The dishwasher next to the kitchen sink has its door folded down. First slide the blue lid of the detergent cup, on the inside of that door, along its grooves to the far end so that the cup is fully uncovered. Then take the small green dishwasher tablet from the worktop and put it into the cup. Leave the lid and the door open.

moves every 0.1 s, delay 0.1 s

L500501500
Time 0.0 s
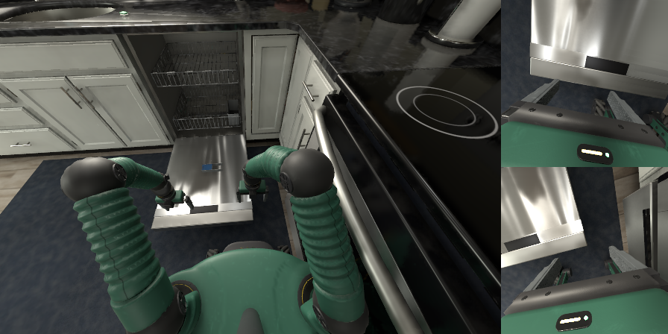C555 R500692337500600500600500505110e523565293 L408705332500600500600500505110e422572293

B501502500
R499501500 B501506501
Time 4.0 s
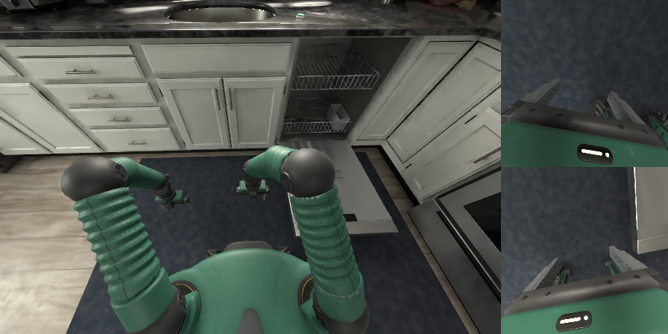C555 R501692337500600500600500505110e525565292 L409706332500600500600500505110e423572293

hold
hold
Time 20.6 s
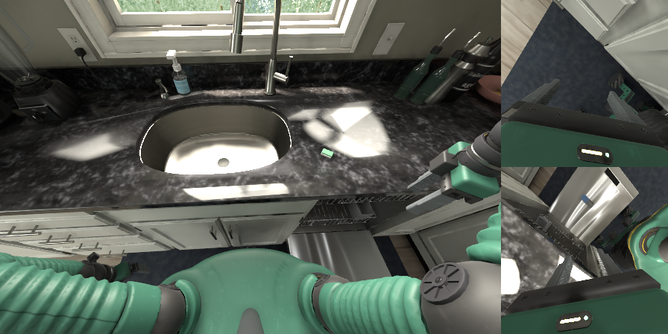C555 R598599301501600499448500414056e546542244 L378706256501600500585500552110e397563250

R462503551
R462504551501500501500
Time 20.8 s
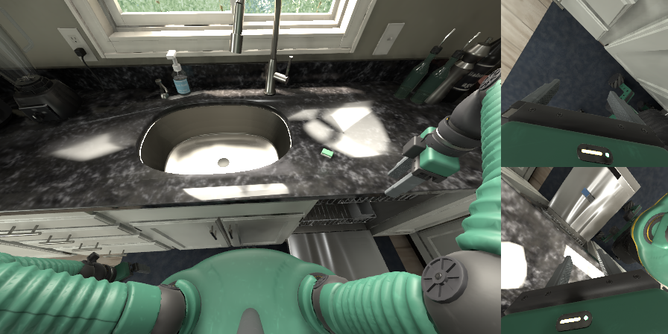C555 R589599312501600499448500414056e548542247 L378706256501600500585500552110e397563250

R462504550
R462504550
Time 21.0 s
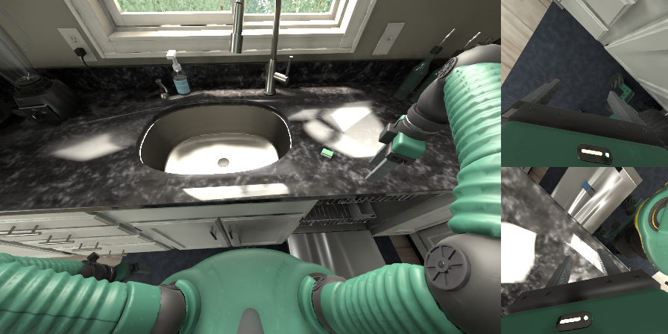C555 R581600323500600499448499415056e552543252 L378706256501600500585500552110e397563250

R464503547
R468503543
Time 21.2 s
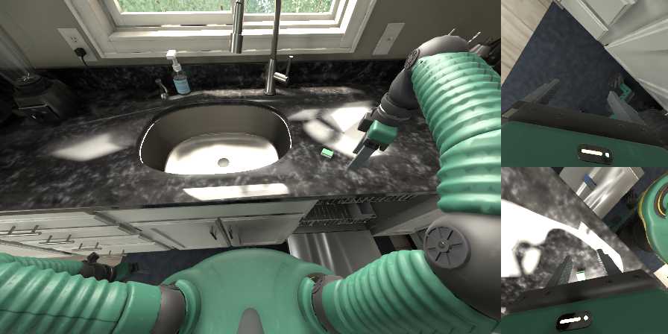C555 R573600333500600499448499415056e556544258 L378706256501600500585500552110e397563250

R476503533
R484503522
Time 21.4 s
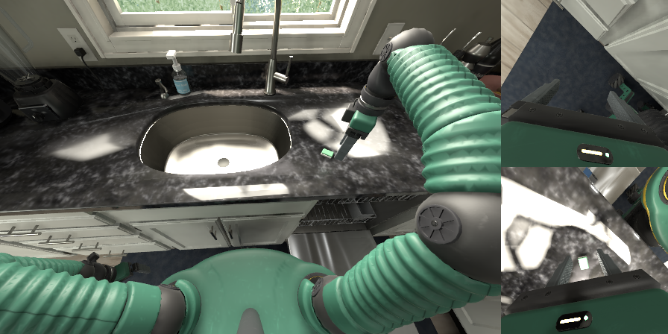C555 R567601341500600499448499414056e558546265 L378706256501600500585500552110e397563249

R493502510
hold
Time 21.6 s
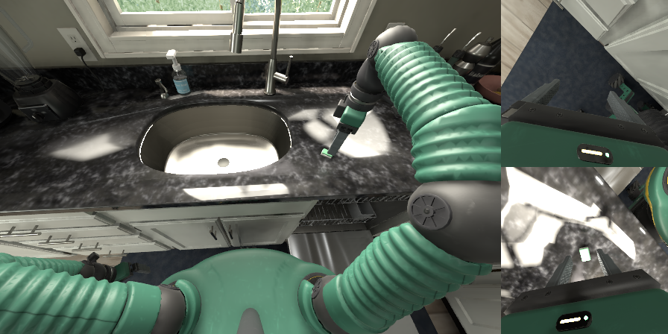C555 R565601343500600499448500415056e559547267 L378706256501600500585500552110e397563249

hold
R501501499
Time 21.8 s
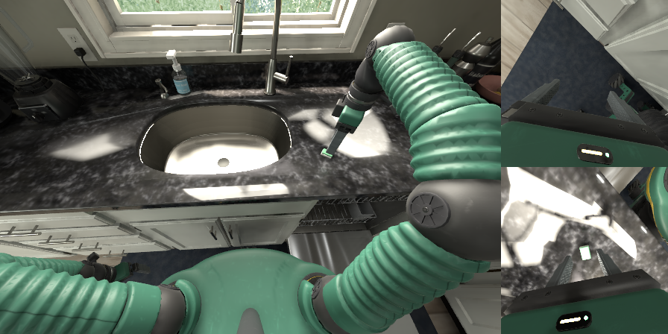C555 R565601344500600500448500415056e559547267 L378706256501600500585500552110e397563249

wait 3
R502500498
hold
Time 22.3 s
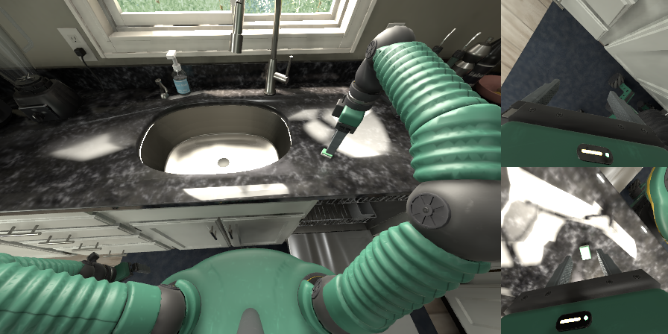C555 R565601344500600500448500414056e559547267 L378706256501600500585500552110e397563249

hold
hold
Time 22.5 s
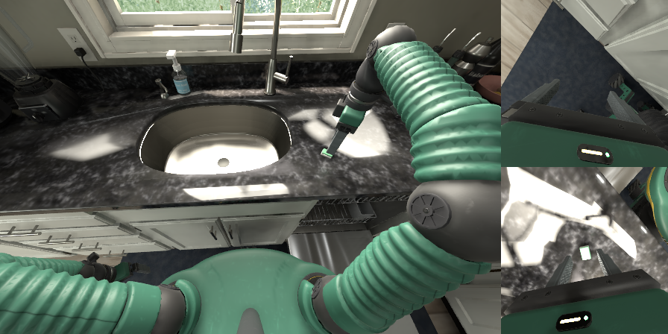C555 R565601343500600500448500414056e559547267 L378706256501600500585500552110e397563249

R498513499500499500490
R496523500500497500487
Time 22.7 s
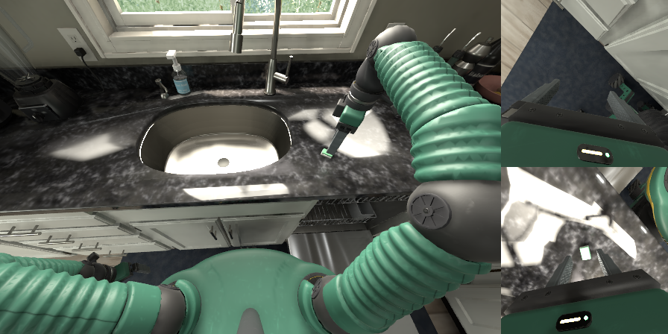C555 R565603343500600500449500414048e558547266 L378706256501600500585500552110e397563249

R497524500
R499520500e503500498
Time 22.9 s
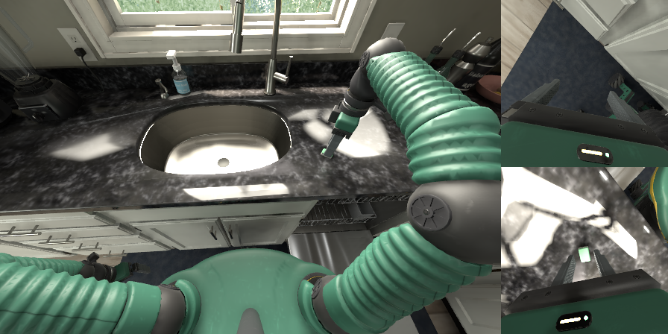C555 R564608344500600500450500413043e558547266 L378706256501600500585500552110e397563249

R501512499
hold
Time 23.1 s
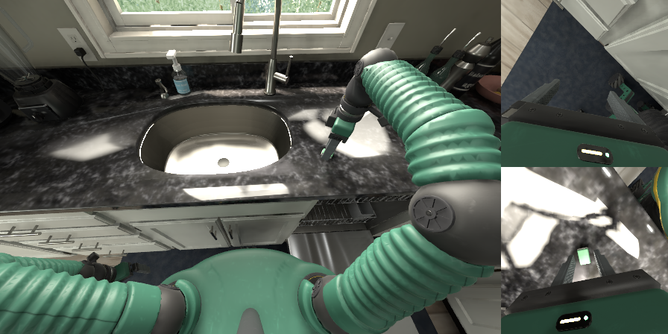C555 R564611344500600500450500413043e559547266 L378706256501600500585500552110e397563249

hold
R501500499500500500476
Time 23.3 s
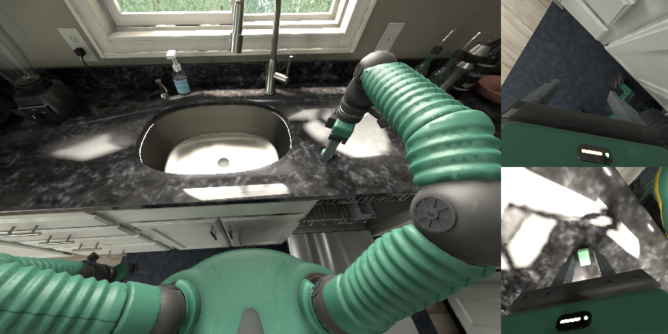C555 R564611344500600500450500413043e559547266 L378706256501600500585500552110e397563249

hold
R501501499
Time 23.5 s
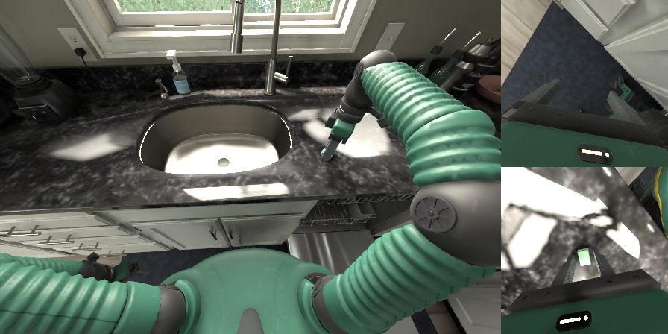C555 R564611344500600500450500413035e559547266 L378706256501600500585500552110e397563249

hold
hold
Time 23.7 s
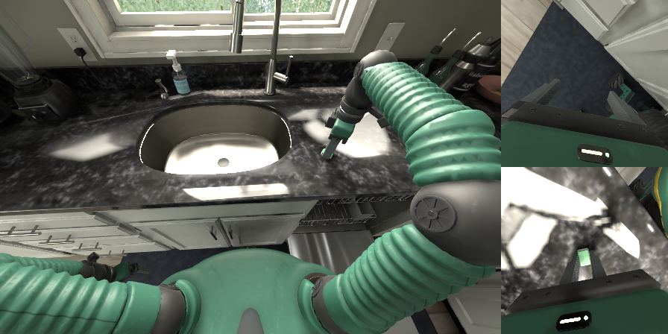C555 R564611344500600500450500413024e559547266 L378706256501600500585500552110e397563249

hold
R500499499501500500495
R501490499
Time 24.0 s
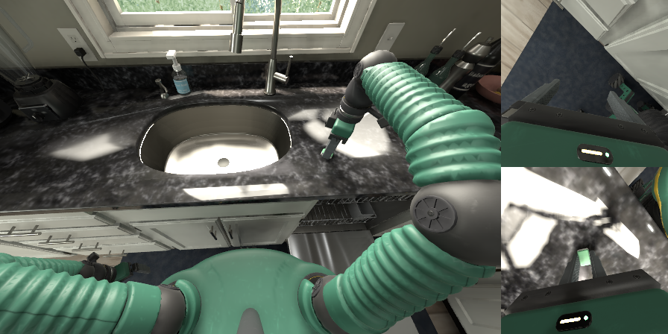C555 R564610344500600500450500413024e559547265 L378706256501600500585500552110e397563249

R501480499
R501477499
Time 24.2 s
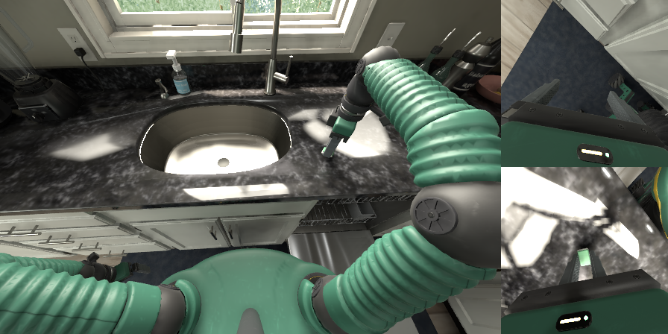C555 R564606344500600501450501413024e559547266 L378706256501600500585500552110e397563249

R501480499
R501488499
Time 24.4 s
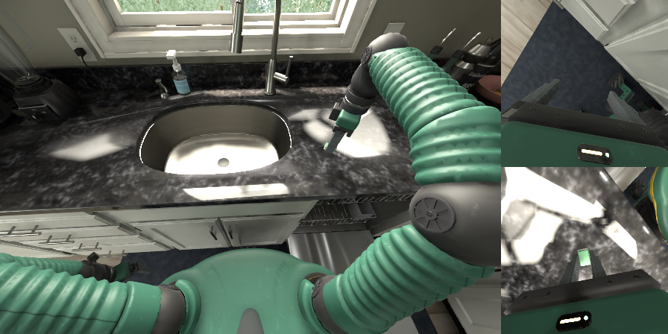C555 R564602344500600501450501413024e559547266 L378706256501600500585500552110e397563249

hold
hold
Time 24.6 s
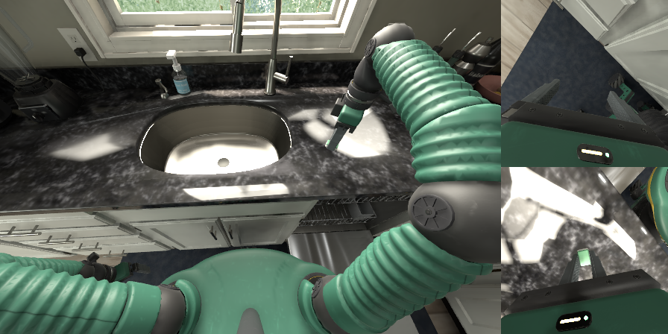C555 R564600344500600501450501413024e559547266 L378706256501600500585500552110e397563249

hold
R509501488500496501500
R519500476500492501500
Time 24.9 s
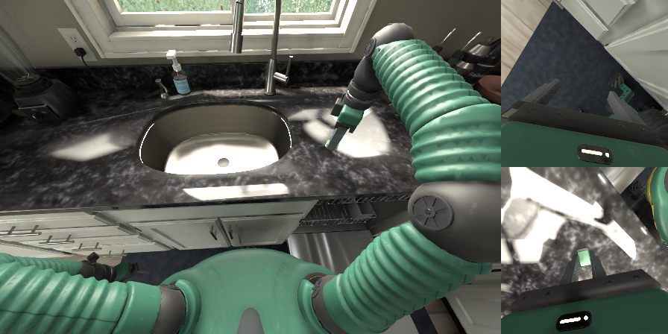C555 R564600343500600500451500413024e558546265 L378706256501600500585500552110e397563249

R530499462500489501500
R537499452499485500500
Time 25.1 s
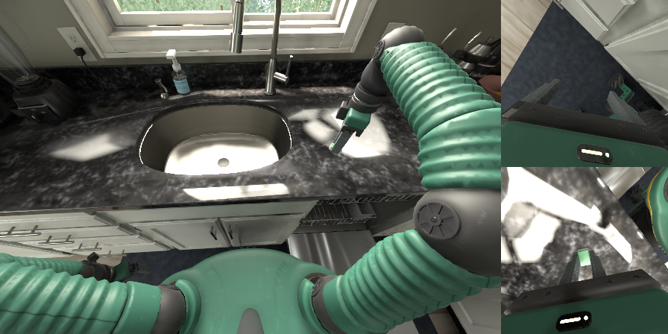C555 R569600337499600501457501410024e556544258 L378706256501600500585500552110e397563249

R541499447499483500500
R543499445499483500500
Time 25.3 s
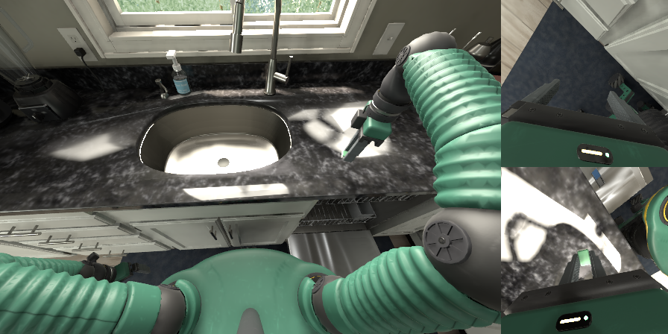C555 R577600327499600501468501405024e552543251 L378706256501600500585500552110e397563250

R544499444499483500500
R544500444499482500500
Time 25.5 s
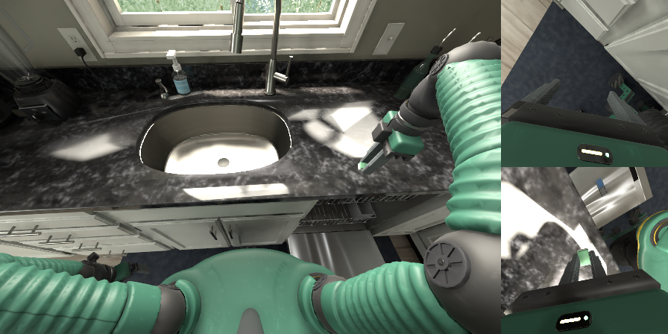C555 R587599315499600501480501402024e548542247 L378706256501600500585500552110e397563250

R543504445498481500500
R543510445498481500500
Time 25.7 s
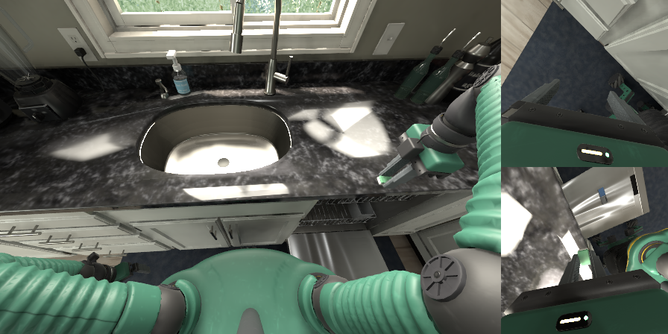C555 R596599304499600501494501400024e546542244 L378706256501600500585500552110e397563250

R542520447498480500500
R539530450499480500500
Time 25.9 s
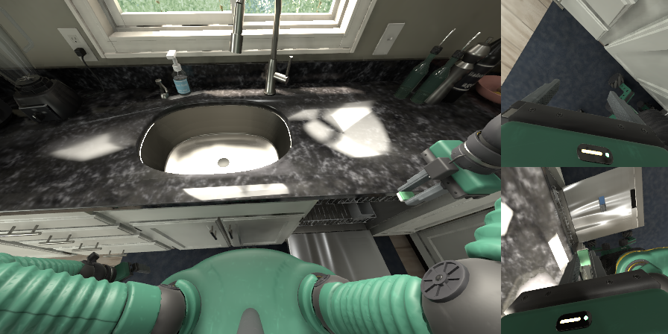C555 R602601295498600500504500400024e546542243 L378706256501600500585500552110e397563250

R534541455499480500500
R529550461499480499500
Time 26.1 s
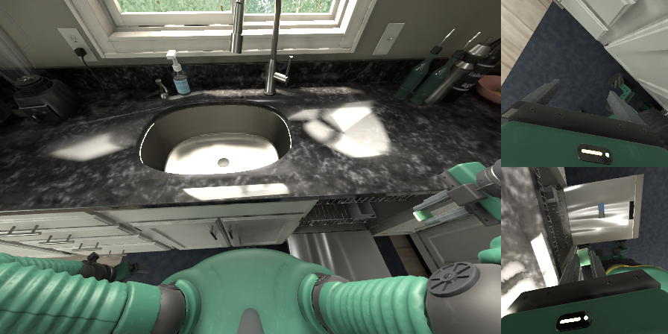C555 R612609282498600500523500403024e547542243 L378706256501600500585500552110e397563250

R523558468499481499500
R518563475499482499500
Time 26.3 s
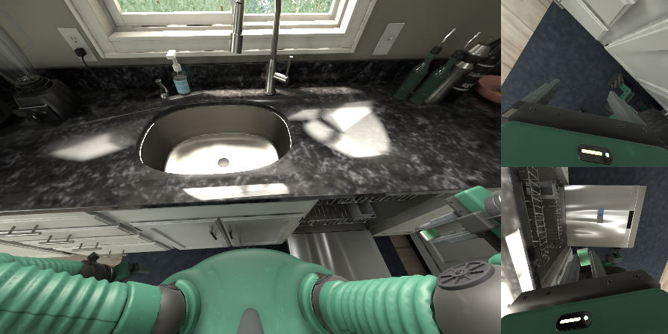C555 R617620275498600499537500407024e550542243 L378706256501600500585500552110e397563250

R513567481499483499500
R511568485500484499500
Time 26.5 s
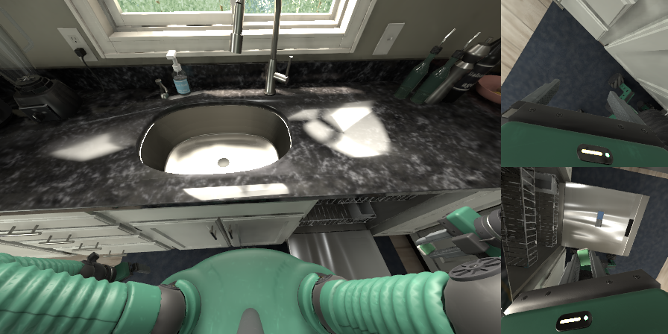C555 R620633270498600498548500412024e554543245 L378706256501600500585500552110e397563250

R509569486500485500500
R509569486500485500500
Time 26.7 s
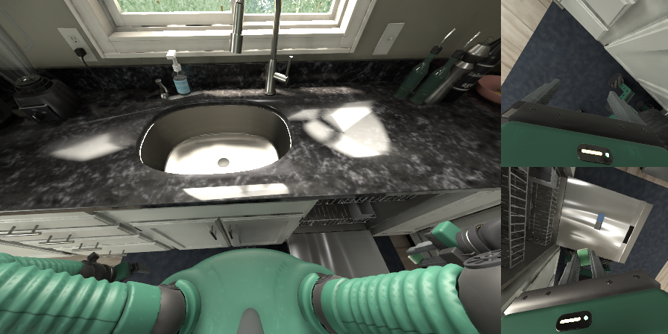C555 R622644267498600498556500417024e557543246 L378706256501600500585500552110e397563250

R509569486500485499500e542511508
R509569486500485499500
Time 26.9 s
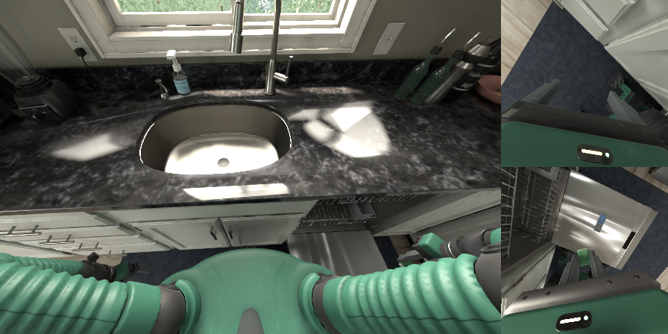C555 R624662264497600498567500425024e571546250 L378706256501600500585500552110e396563250

R509569486500485499500
R509569487500484499500
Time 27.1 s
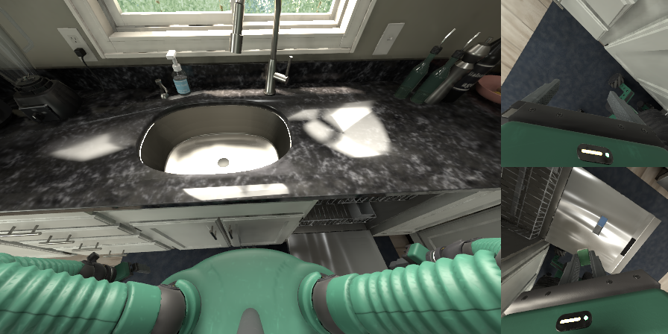C555 R626676261497600498574500433024e582551251 L378706256501600500585500552110e396564250

R508569487500484499500
R508569487500485499500
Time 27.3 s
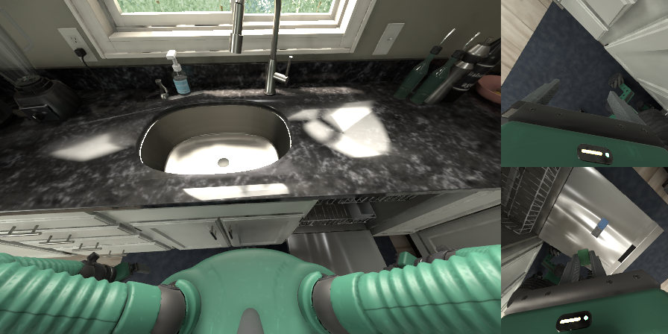C555 R628691258498600497582500442024e594558252 L378706256501600500585500552110e396564250

R509569487500485499500 L500501500
R509569487500484499500
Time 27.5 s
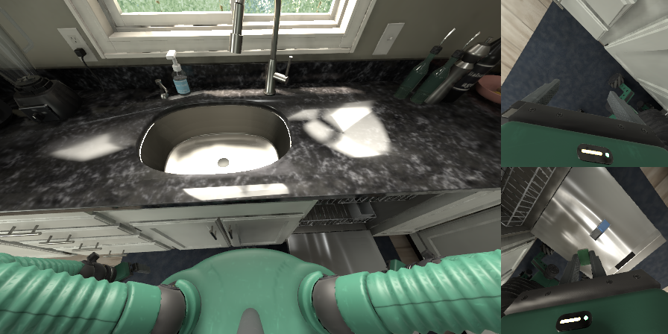C555 R629705255498600497587501451024e605568252 L378706256501600500585500552110e396564250

R509569487500484499500
R508569487500485499500
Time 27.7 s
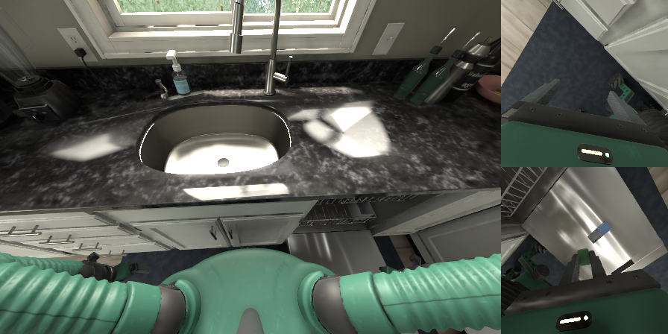C555 R631716253498600497591501459024e609574251 L378706257501600500585500552110e396564250

R508569487500485499500
R508569486500485499500
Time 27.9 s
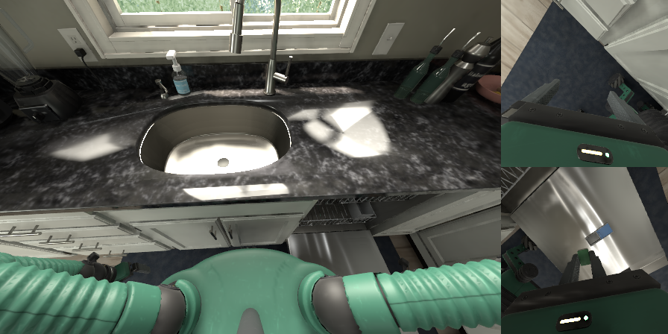C555 R633734249498600497596501472024e620593250 L378706257501600500585500552110e396564250

R508569487500485499500
R508569487500485499500
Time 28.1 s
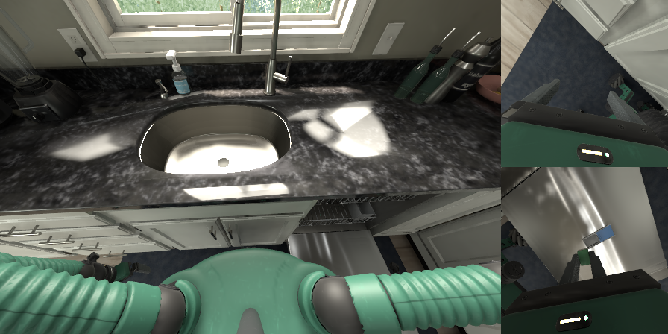C555 R634748246498600496599501483024e624607248 L378706257501600500585500552110e396564250

R508567488500486499500
R507565489500488499500
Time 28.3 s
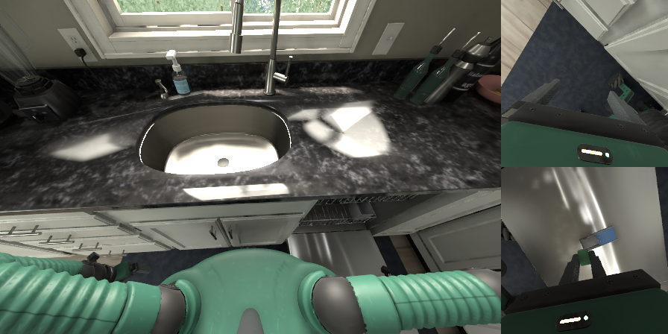C555 R636762243498600496600501494024e625621245 L378706257501600500585500552110e396564250

R506559492500491499500
R504551493500494499500
